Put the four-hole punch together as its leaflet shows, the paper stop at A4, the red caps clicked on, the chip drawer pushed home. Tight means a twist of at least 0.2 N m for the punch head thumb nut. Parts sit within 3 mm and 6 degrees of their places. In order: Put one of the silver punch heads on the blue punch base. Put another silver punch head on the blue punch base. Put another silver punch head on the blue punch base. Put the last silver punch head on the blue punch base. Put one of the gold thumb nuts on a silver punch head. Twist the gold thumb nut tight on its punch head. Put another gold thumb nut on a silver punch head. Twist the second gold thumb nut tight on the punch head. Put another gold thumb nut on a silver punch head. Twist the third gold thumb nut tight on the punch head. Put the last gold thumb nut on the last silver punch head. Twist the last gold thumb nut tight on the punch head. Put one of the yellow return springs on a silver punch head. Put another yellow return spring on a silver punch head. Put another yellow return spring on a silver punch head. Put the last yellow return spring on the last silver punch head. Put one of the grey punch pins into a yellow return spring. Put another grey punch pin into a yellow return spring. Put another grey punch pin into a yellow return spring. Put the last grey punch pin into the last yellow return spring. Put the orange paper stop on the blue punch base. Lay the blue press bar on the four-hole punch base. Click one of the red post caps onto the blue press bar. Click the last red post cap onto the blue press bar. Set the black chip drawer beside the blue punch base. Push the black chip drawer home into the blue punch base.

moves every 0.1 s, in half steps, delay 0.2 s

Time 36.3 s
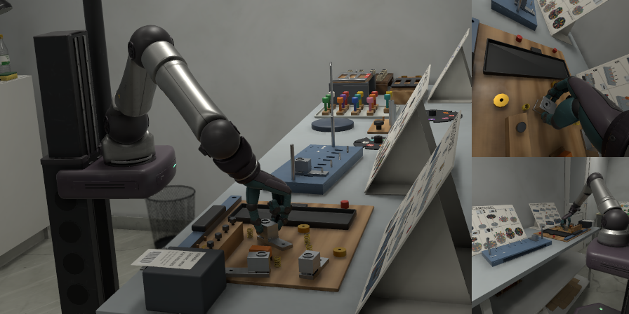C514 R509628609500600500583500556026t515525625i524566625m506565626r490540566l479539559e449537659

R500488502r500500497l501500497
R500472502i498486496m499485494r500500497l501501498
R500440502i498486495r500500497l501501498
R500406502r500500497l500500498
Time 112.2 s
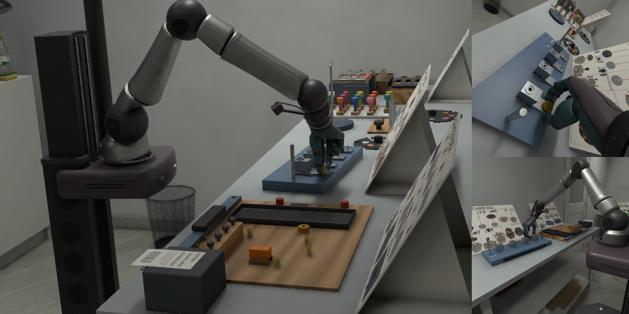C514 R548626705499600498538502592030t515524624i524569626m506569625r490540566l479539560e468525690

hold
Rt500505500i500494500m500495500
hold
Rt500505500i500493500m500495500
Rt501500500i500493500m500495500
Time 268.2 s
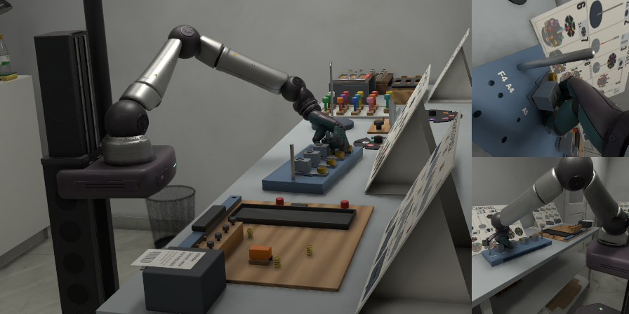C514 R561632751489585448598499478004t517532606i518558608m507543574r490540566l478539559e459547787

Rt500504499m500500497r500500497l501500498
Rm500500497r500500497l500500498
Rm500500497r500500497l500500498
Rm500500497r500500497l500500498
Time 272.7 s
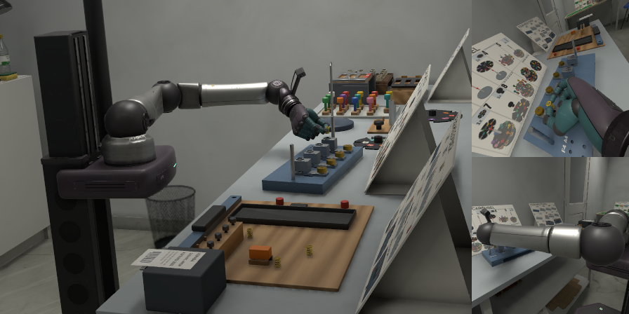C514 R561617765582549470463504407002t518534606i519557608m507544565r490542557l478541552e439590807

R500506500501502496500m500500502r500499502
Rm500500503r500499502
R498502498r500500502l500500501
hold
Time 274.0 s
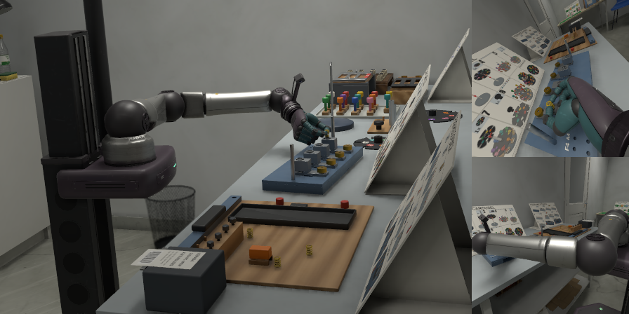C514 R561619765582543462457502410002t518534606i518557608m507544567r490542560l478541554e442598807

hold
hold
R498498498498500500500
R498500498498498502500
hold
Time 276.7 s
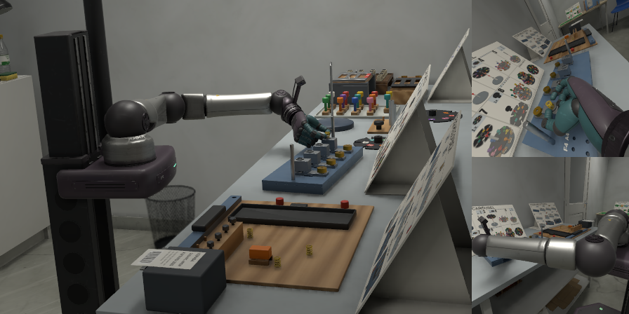C514 R561620765581544462457500409011t517528606i518565608m506544574r490540565l479539559e442599806

R497424487
R493422474
R490442459
R488470459
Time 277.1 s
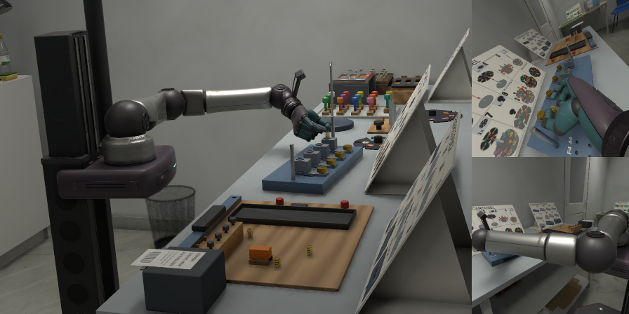C514 R561614764581544462458500409011t518529606i518565608m506543574r490540566l479539559e442595807

R492488470
hold
hold
hold
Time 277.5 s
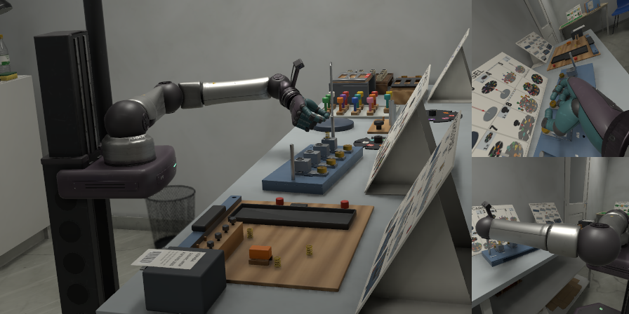C514 R560607758581544462458500409011t518529606i518565608m506543574r490540566l479539559e441591807

hold
Rt500497504i498504506
Rt500487514i497516515
Rt500473518i497531516
Rt500469513i500534508
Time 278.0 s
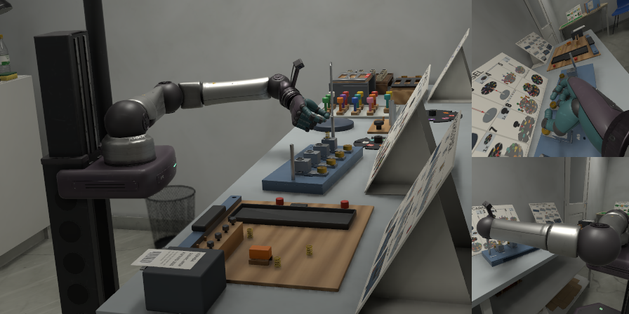C514 R560607758581544462457500409014t517527609i517568612m506543574r490540566l479539559e441591807

Rt499475504
Rt498486499i501509498
Rt498493498
hold
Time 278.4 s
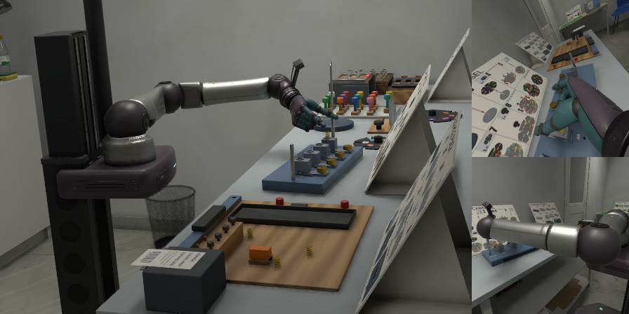C514 R560607758581544462457500409066t517493625i515605624m506543574r490540566l479539559e441591807

Rt499498499
hold
hold
hold
hold
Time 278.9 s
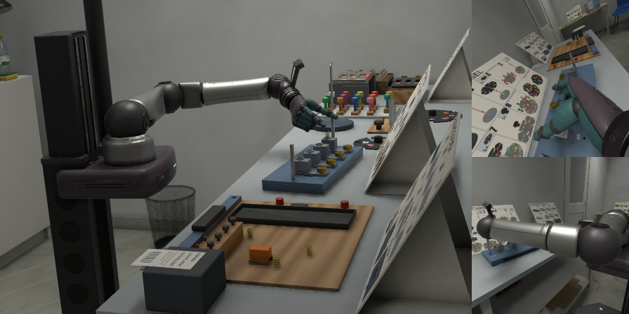C514 R560607758581544462457500409071t515488623i515604624m506543574r490540566l479539559e441591807

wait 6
R495492483500500502500t500513502i500493501
R491484463501500506500t500518502i500488501
R485482432501498513500i500489500
R479484402505496517500t500511500i500493499
R475488372506494522500t500511499i500491499
R471490353505492526500t500512500i500488500
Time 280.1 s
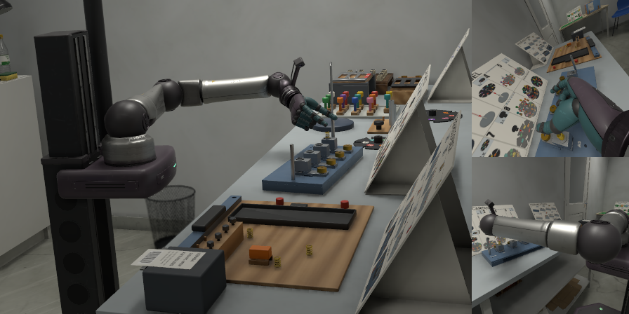C514 R559605753580546462458499409049t515504625i515592626m506543574r490540566l479539559e441588807

R471494345505492527500t500512500i500488500
R470494341506492530500t500510500i500488500
R470496341506492530500t500508500i500488500
R468496338506492530500t500501500i500495500
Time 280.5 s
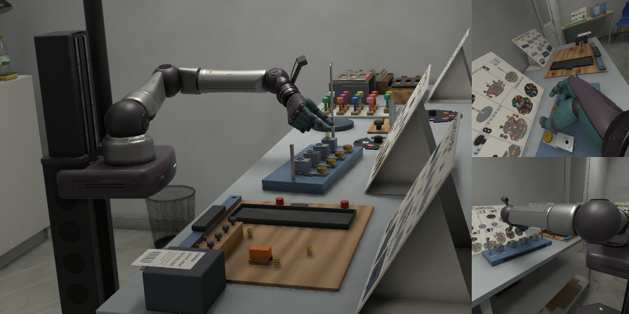C514 R555604731574558467462496408030t515517625i515579625m506543574r490540566l479539559e443575805

R468496338505492527500t500503499i500495499m500500499r500500499l500500499
R468496338505492527500t500503500i499497500m500500501r500500501l501500500
R470494341505492527500m500500501
R470496341506492530500t500499500i500501500m500500501r500500501l500500501
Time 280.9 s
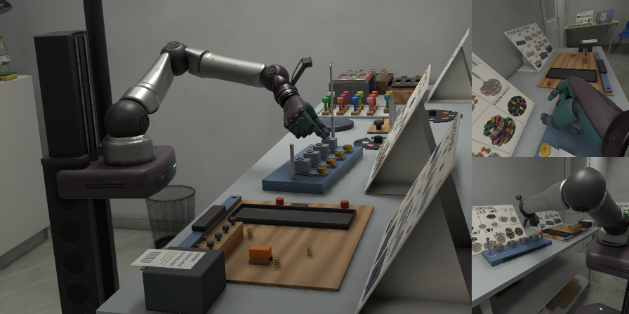C514 R550604705565571472467493406019t515523624i516569625m507543574r490540566l479539559e452558796

R472494341506494530500t500505499i501495499m500500499r500500499l500500499
R470496339506494530500t500500499i500499500m499500500r499500500l500501500
R472496339505492527500t500504499i500496499m500500499r500500499
R470496339507492528500t501507499i501493499m500500497r500500497l500500498
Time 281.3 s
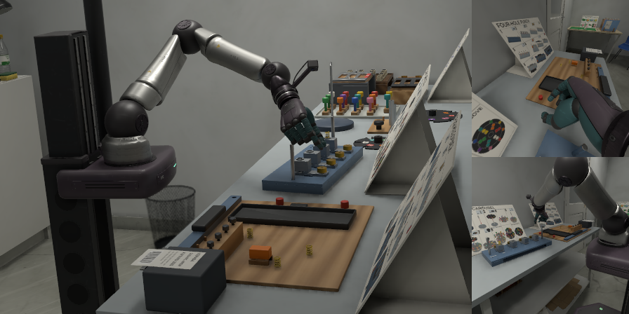C514 R545604679553582478473491404015t515526624i515567625m507543574r490540566l479539559e465541779

R470496341507492528500i501493498l501500497
R470494341507492528500t500505499m500500497r500500497
R470496341505492527500t499495501i499506501m500500502r500500502l500500502
R472496339504492529500t499493502r500500502l500500502
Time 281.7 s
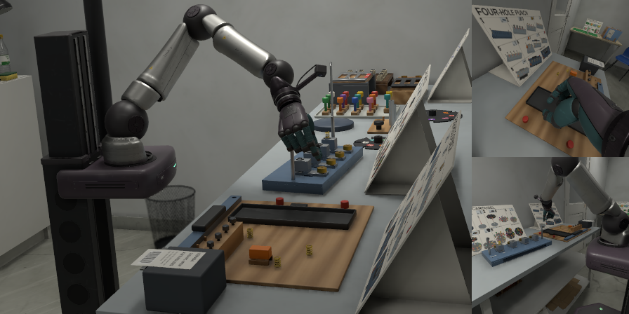C514 R540604652539590483479491403004t516533623i516560624m506543571r490540563l479539557e474531756

R470496339504492529500r500500502
R472496339507492528500m500500502r500501501l500500501
R470498339507492528500
R470504341505492527500r500500501
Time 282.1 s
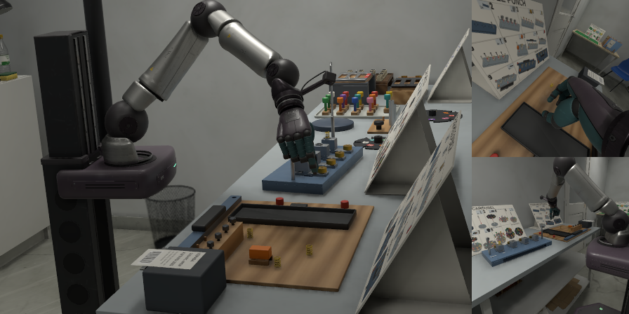C514 R535604626524596487485491402012t515528624i516565625m507543573r490540565l479539559e481528732

R472528349505492527500
R475556364503494523500
R480586400503496517500
R487604436502498511500
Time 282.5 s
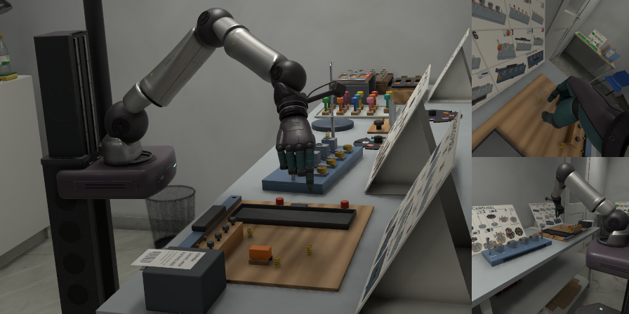C514 R530605600508599491492492401013t515527625i515566625m507543575r490540566l479539559e486533708

R492598472
R496578491
R496548499
R498526502
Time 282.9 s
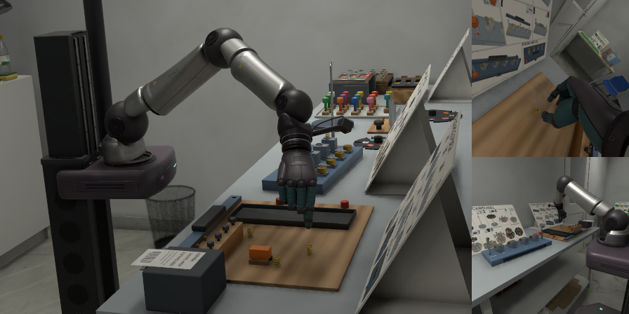C514 R527621586499600494494494400013t515527625i515566625m507543575r490540566l479539559e490545694

R500512502
R500506502
hold
hold
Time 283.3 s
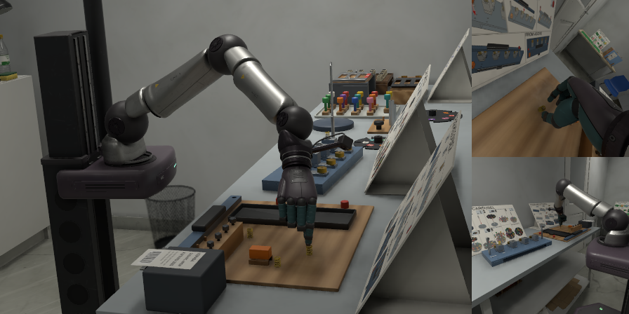C514 R527627586499600493494493400013t515527625i515566625m507543575r490540566l479539559e492548693

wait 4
R500498502
hold
hold
R499508504
R499516504
R499524504
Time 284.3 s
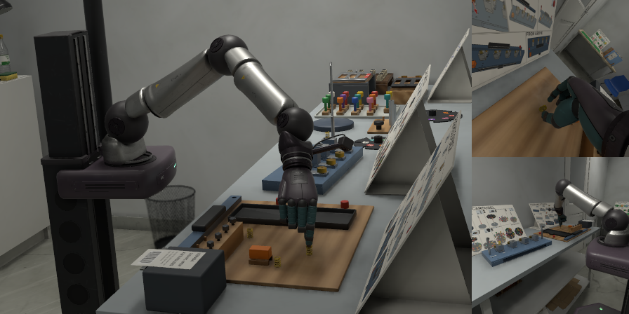C514 R527628586500600493494493400013t515527625i515566625m507543575r490540566l479539559e492548694

R502522502500498500500
R500514502
R500506502
hold
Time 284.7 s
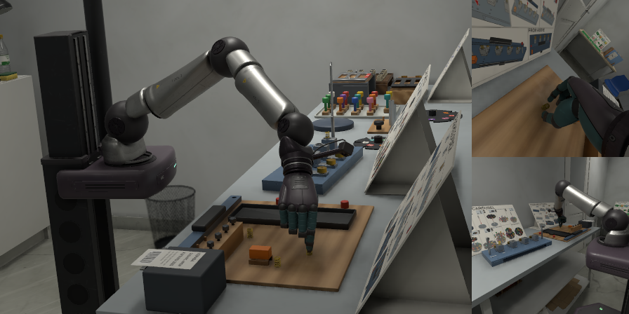C514 R528631587499600493494493400013t515527625i515566625m507543575r490540566l479539559e493549694

hold
Rt500506500i500497501
hold
Rt500506500i500496500
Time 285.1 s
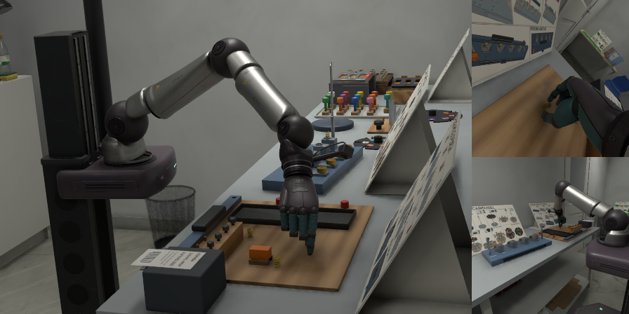C514 R528632587499600493495493400013t515527625i515566625m507543575r490540566l479539559e493550693

Rt500506500i500493500
Rt500505500
Rt500505500i501494500
Rt500504498i501495498m500500499
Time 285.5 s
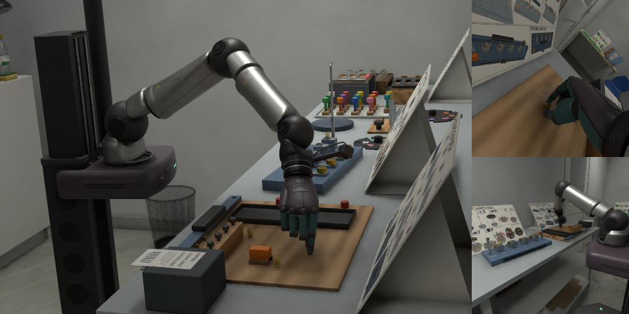C514 R528632587499600493495493400002t515535625i515560626m507543575r490540566l479539559e493550693

Rt501508497i502491497m500500498r500500498l500500499
Rt501512495i502488495m500500497r500500497l501500497
Rm500500497
R498496500t501513496i501488496m500500497r500500497l501501497
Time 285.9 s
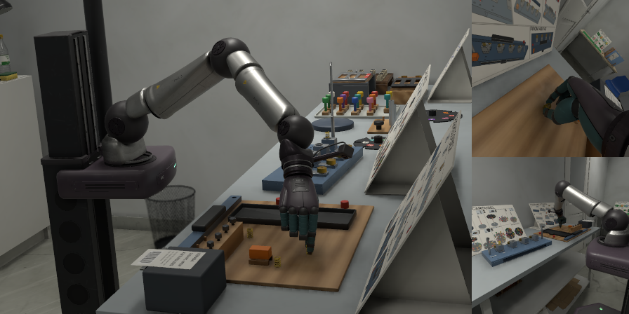C514 R528632587499600493495493400001t515535624i516558626m507543573r490540565l479539559e493550693

R498480500m500500497r500500497
R498460502m500500497r500500497l500500498
R500426510498496500500i502488496m500500497r500500497l500500498
R501402523498488500500
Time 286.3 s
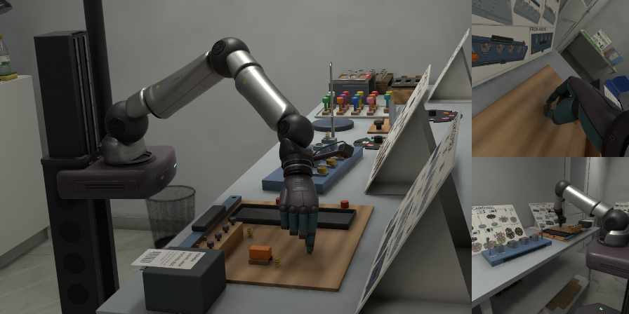C514 R528631587499600493495493400000t515536624i516558626m507543570r490540561l479540555e493549693

R507390557500468500500m500500497r500501497l500501498
R510398592500448500500
R517426628502426500500m500500497l500501498
R519458647500414500500t502512497r499501499
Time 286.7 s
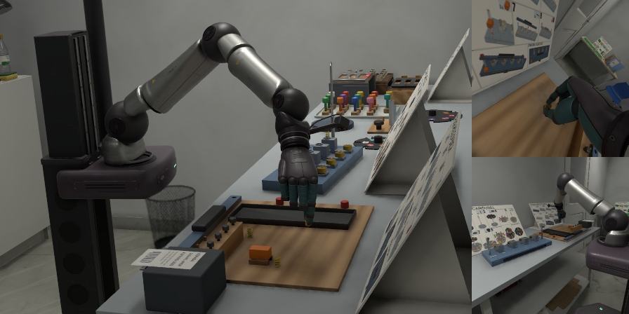C514 R528616591500600493505493400000t515536624i516558626m507544566r491540558l479541553e488540697

R521484657502408500500
R522494662500406498500t502512496m500501498r499501499
R521498664500404498500
R521496664500404498500
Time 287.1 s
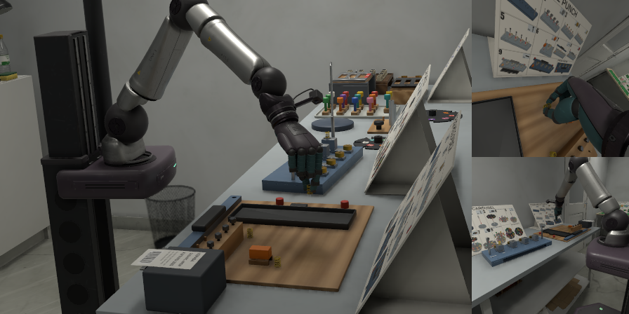C514 R532609615503600494550493414000t515536625i516558626m507544564r490541557l478541551e470520704

R522496662500404500500r500502499
R522494662500404500500
R522496662502404498500
R522496662502404498500
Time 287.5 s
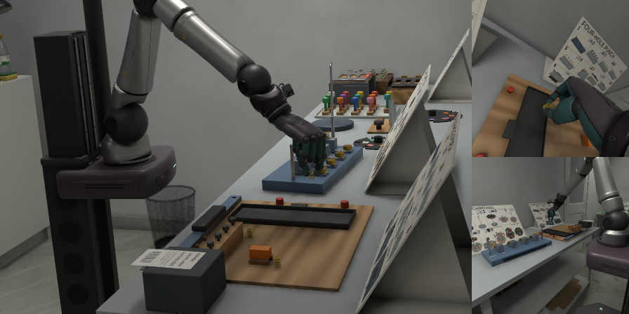C514 R536609642506600496588493453000t515536624i516558626m507545563r490543556l478541551e449511699

R522498660502404498500
R524498660502404498500e497514456
R524498660504404499500
R524498662504406501500
